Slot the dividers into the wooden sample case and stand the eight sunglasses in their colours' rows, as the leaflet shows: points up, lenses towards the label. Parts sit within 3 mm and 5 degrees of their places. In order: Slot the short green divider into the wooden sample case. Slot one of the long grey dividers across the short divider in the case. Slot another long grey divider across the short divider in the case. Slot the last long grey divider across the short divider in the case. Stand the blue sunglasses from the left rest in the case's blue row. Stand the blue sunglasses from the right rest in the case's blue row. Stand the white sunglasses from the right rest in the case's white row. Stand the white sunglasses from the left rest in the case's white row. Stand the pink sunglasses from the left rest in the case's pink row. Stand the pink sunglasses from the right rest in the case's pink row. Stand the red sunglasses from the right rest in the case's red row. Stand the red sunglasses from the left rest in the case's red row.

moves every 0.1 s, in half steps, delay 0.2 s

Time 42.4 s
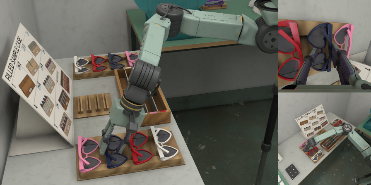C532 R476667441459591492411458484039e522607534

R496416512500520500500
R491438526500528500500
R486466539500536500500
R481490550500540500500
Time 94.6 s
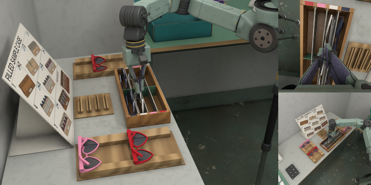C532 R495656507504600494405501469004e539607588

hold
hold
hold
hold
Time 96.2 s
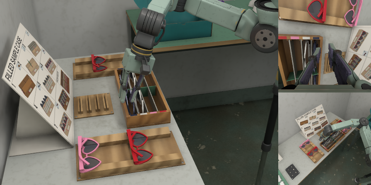C532 R486649481466593490409465477022e533599575

R467522405493506535500e470510423
R469530407493506532500
R472534419494504526500
R478530435497504520500
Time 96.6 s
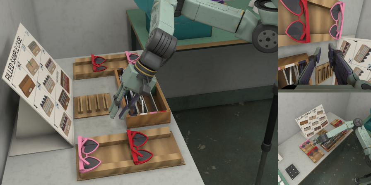C532 R480653462445582488419443483022e528598560

R484524453498502514500
R492516474
hold
R499500498
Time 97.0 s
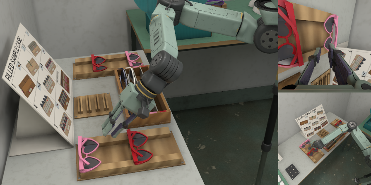C532 R475658450435575488426434486022e524602547

hold
R497504500500500503500
R484520499499502508500
R473536497496502515500
R467542494498500514500
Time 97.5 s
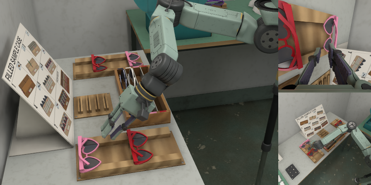C532 R475659449434574488427433486022e523602546

R467536494499500508500
R468524496
R473516497498500501478
R483504497
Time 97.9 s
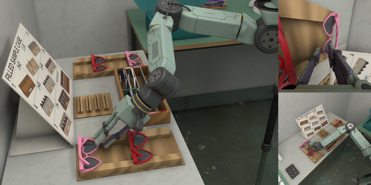C532 R469666448428568487433427488022e522607544

hold
hold
hold
hold
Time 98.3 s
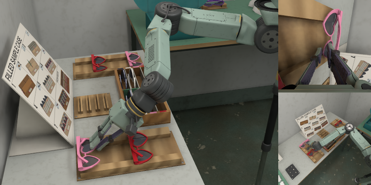C532 R465668448428568487433427488013e522609543

hold
hold
hold
hold
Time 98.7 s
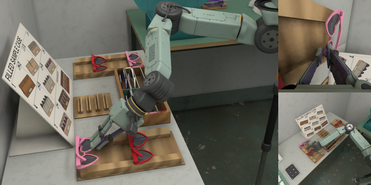C532 R465667447427567487434426488010e522608543

R502486503
R505462504
R508446504500500493500
R510442507502500489500
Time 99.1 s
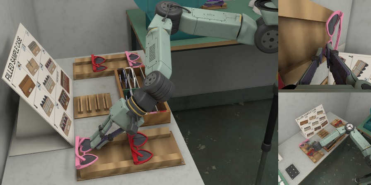C532 R465666447426566487435425488009e522608543

R513430518503498483500
R517420527504498475500
R527420542505496469500
R536432558507494465500
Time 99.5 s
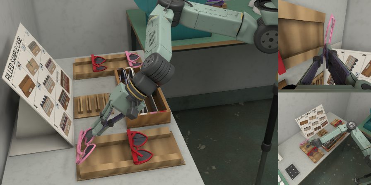C532 R467654449431571487430430487004e524601546

R546456575507494465500
R553476585506494464500
R557490592506494467500
R557496594506494467500
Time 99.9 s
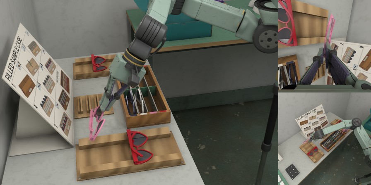C532 R474640460449585488417448481004e528593555

R558496596507494465500e524512569
R558496596507494465500e523516564
R558496596507494465500
R557498594507494468500
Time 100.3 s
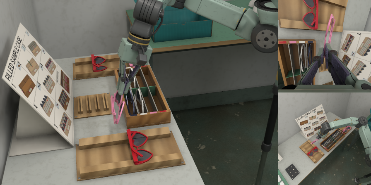C532 R486638479470595489408468476004e533594570

R555506591507496468500
R552512583506496471500
R542518566507496478500
R529518548504496485500
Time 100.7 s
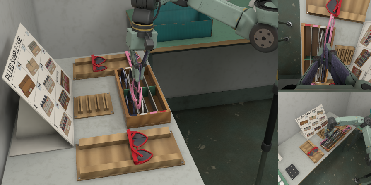C532 R497638498491599492405489471004e539597583

R516512526
hold
R501502502
hold
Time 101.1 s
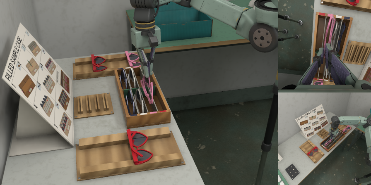C532 R504641508503600494405501469004e543600590

R498504501
R501518502502500499500
R501534502
R501540502
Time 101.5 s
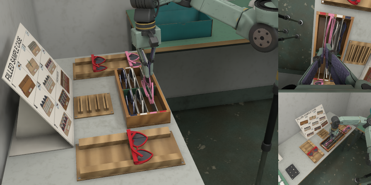C532 R504641508503600495405501469004e543600590

R500536500
R500534500
R497536500
R496536501
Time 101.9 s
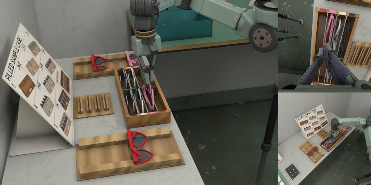C532 R504648508503600495405502469004e542603590

R497536500
R500524500
R500512500500500500510
R500504500500500500509
